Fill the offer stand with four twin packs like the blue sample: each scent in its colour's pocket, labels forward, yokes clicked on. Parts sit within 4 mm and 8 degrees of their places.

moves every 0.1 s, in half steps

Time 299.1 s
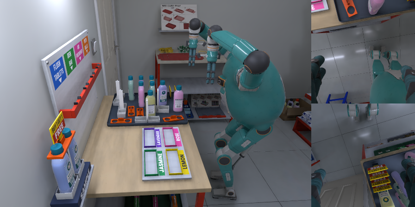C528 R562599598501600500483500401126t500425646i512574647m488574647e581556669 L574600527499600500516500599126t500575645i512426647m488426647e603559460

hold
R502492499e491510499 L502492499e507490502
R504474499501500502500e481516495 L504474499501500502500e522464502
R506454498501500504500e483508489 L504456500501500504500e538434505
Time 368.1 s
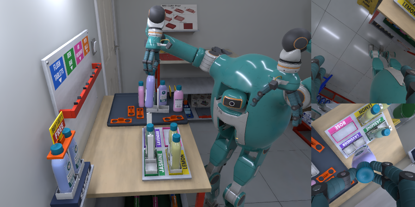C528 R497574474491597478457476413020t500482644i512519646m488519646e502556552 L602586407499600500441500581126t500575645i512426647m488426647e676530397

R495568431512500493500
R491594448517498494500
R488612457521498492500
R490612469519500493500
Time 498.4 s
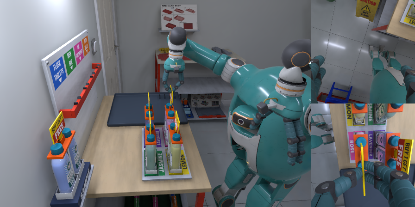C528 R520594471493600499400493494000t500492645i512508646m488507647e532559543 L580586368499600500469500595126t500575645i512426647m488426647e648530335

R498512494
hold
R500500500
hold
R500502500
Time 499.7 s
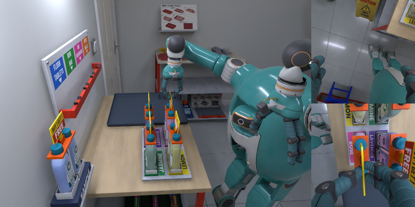C528 R519601471494600500400494494000t500492645i512508646m488507647e531562542 L580586368499600500469500595126t500575645i512426647m488426647e648530335

hold
hold
hold
hold
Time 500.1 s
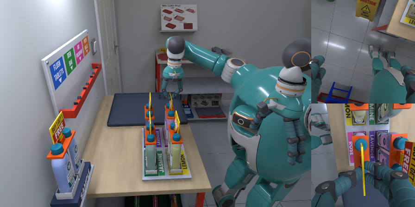C528 R519602471494600500400494494000t500492645i512508646m488507646e531563543 L581586368499600500469500595126t500575645i512426647m488426647e648530335

Rt500506497i500495498m500495498
Rt500502499i500498499m500498499
Rt500499500i500501500m500501500
Rt500498500i500502500m500502500
Rt500497500i500504500m500504500
Rt500496500i500505500m500505500
Rt500495500m500505500
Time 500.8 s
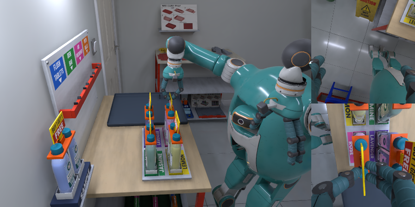C528 R519602471494600500400494494008t500487645i512512647m488512647e531563543 L580586368499600500469500595126t500575645i512426647m488426647e648530335

Ri500503500
hold
hold
R500498500t500499500i500502500m500501500
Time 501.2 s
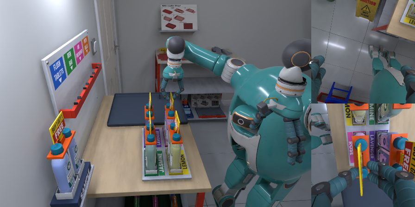C528 R519602471494600500400494494013t500485645i512514647m488514647e531563543 L580586368499600500469500595126t500575645i512426647m488426647e648530335

R500484500
R500468504t500499500i500501500
R500456517
R501456536t500495500i500505500m500505500
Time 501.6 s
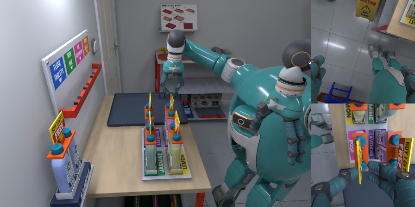C528 R519596472494600500400494494015t500484645i512515647m488515647e532560543 L580586368499600500469500595126t500575645i512426647m488426647e648530335

R501474570t500486500i500513500m500514500
R500492601t500479500i500521500m500521500
R502504621t500482500i500519500m500519500
R503506630i500512500
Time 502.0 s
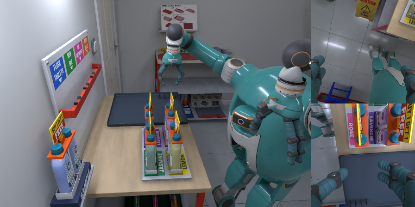C528 R519593496494600500400494494055t500463645i512535647m488535647e545560559 L580586368499600500469500595126t500575645i512426647m488426647e648530335

R504508623
R502506606
R501504575
R500504545
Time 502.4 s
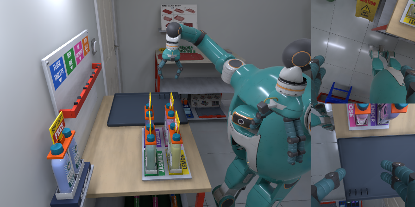C528 R519594516494600499400494494060t500461645i512538647m488538647e565558572 L581586368499600500469500595126t500575645i512426647m488426647e648530335

R499502520
hold
hold
R499498498t500501500i500499500m500499500
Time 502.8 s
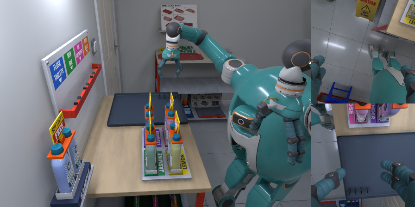C528 R519595517494600500400494494060t500461645i512538647m488538647e567558573 L580586368499600500469500595126t500575645i512426647m488426647e648530335

R500490496t500509500i500491500m500491500
R500480489t500512500i500488500m500488500
R499478470t500512500i500488500m500488500
R499482447t500502500i500498500m500498500
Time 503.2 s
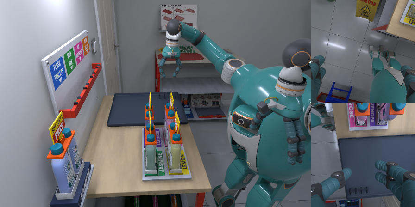C528 R519591514494600500400494494040t500471645i512528647m488528647e564558572 L581586368499600500469500595126t500575645i512426647m488426647e648530335

R498494417t500505499i500495499m500496499e427504460
R498506394t500501500i500499500m500499500e414502443
R499514380t500505499i500496499m500496499
R499516380t500502500i500497500m500497500
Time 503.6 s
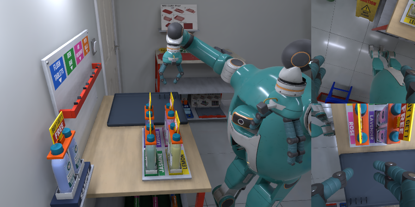C528 R519592490494600501400494494032t500475645i512525646m488525646e545559559 L580586368499600500469500595126t500575645i512426647m488426647e648530335

R499512391497500499500i500498500m500498500
R501512408t500505499i500496499m500496499
R501510435t500501500i500499500m500499500
R500506461t500504499i500497499m500497499
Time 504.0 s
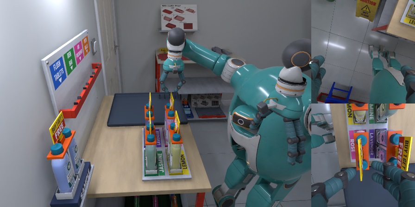C528 R520594473495600500400495494027t500478644i512522646m488522646e532560543 L580586368499600500469500595126t500575645i512426647m488426647e648530335

R500502483t500498501i500501501m500500501
hold
hold
hold
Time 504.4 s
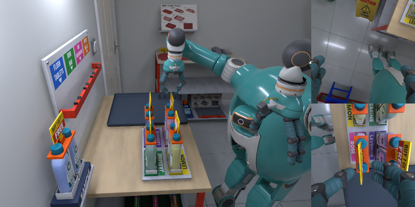C528 R520595471495600499400495494029t500477645i512523647m488522647e531560541 L581586368499600500469500595126t500575645i512426647m488426647e648530335

R498508501
R499518503
R501524502
R500526500t500504500i500495500m500496500
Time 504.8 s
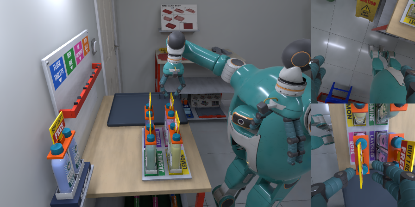C528 R519598471495600499400495494029t500477645i512523647m488522647e531561542 L580586368499600500469500595126t500575645i512426647m488426647e648530335

R500524500t500512500i500488500m500488500
R500520500t500503499i500497499m500497499
R500512500t500502500i500497500m500497500
Rt500501500i500499500m500499500
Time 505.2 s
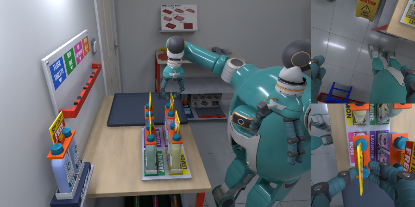C528 R519602471495600499400495494017t500483645i512516647m488516647e531563543 L580586368499600500469500595126t500575645i512426647m488426647e648530335

Rt500506499i500495499m500495499
Rt500502500i500497500m500497500
Rt500504500i500495500m500495500
Rt500503501
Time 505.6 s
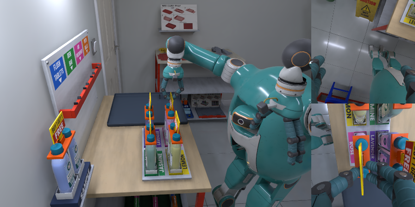C528 R519602471495600499400495494008t500487645i512512647m488512647e531563543 L580586368499600500469500595126t500575645i512426647m488426647e648530335

Rt500504500i500495500m500495500
Rt500504500i500495500m500495500
Rt500505500i500495500m500495500
Rt500501500i500499500m500499500
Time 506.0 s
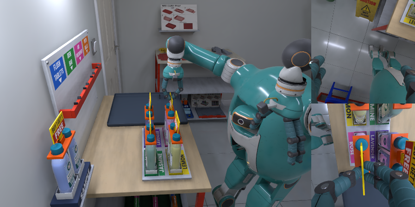C528 R519602471495600499400495494000t500490646i512508647m488508647e531563543 L581586368499600500469500595126t500575645i512426647m488426647e648530335

Rt500503498i500497498m500498498
Rt500507496i500495497m500495497
Rt500509495i500493496m500493496
Ri500494497m500493497
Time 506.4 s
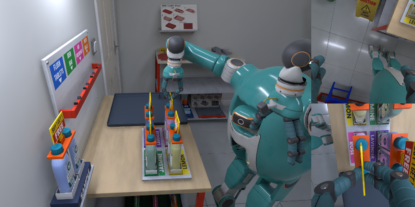C528 R519602471495600499400495494000t500491645i512507646m488507646e531563543 L580586368499600500469500595126t500575645i512426647m488426647e648530335

hold
R498500501499502498500i500494498
R496500501500502496500t500506497i500495498m500495498
R496500501500502496500t500502499i500498499m500498499
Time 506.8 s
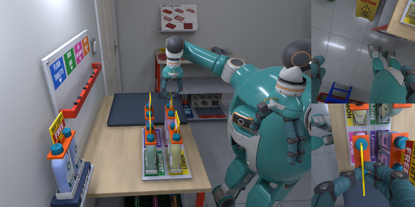C528 R519602471497600500400497495000t500491645i512507646m488507646e530563543 L581586368499600500469500595126t500575645i512426647m488426647e648530335

Rt500499500i500501500m500501500
Rt500498500i500502500m500502500
Rt500497500i500503500m500503500
Rt500497500i500504500m500504500
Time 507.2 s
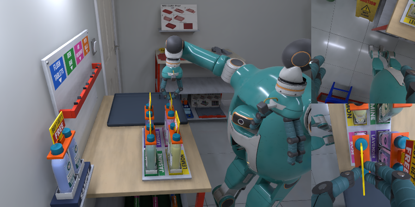C528 R519602471498600500400498496004t500488645i512510646m488510646e530563543 L581586368499600500469500595126t500575645i512426647m488426647e648530335

Ri500504500m500504500
Rt500498500i500504500
R500498500t500497500i500504500m500504500
R500484500
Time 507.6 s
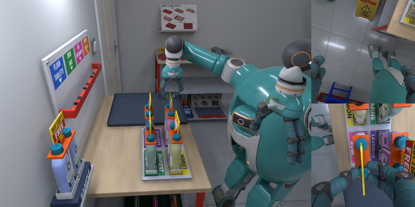C528 R519601471498600500400498496012t500485645i512514646m488514646e530563543 L580586368499600500469500595126t500575645i512426647m488426647e648530335

R501470502t500498501m500502501
R501460515
R501458536t500494500i500505500m500505500
R500472566t500486500i500513500m500513500e542486554
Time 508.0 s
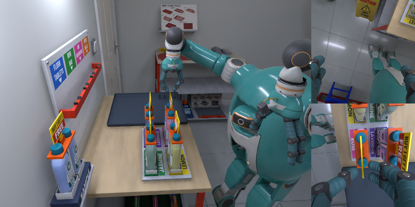C528 R519594475497600499400497496016t500483646i512516646m488516647e532561545 L580586368499600500469500595126t500575645i512426647m488426647e648530335

R501490596t500479500i500521500m500521500
R503502619t500482500i500519500m500519500
R503506630i500512500
R502508623
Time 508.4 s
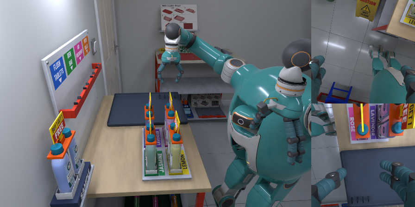C528 R519594502497600499400497496059t500462645i512537646m488537647e550560564 L580586368499600500469500595126t500575645i512426647m488426647e648531335

R503508608
R502506577
R501502547
R500502522
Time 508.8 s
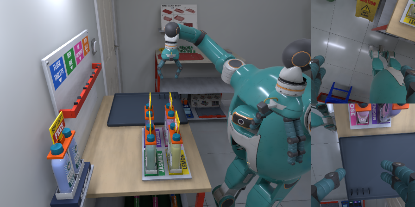C528 R519595517497600499400497496060t500461645i512538646m488538647e566558573 L581586368499600500469500595126t500575645i512426647m488426647e648531335

hold
hold
hold
hold
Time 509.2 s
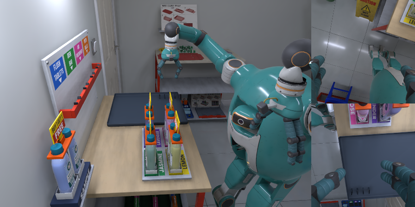C528 R519595517497600499400497496060t500461645i512538646m488538647e566558573 L580586368499600500469500595126t500575645i512426647m488426647e648530335

hold
hold
hold
hold
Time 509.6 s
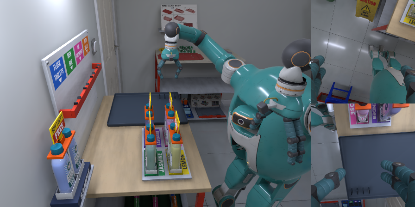C528 R519595517497600499400497496060t500461645i512538646m488538647e566558573 L580586368499600500469500595126t500575645i512426647m488426647e648530335

done
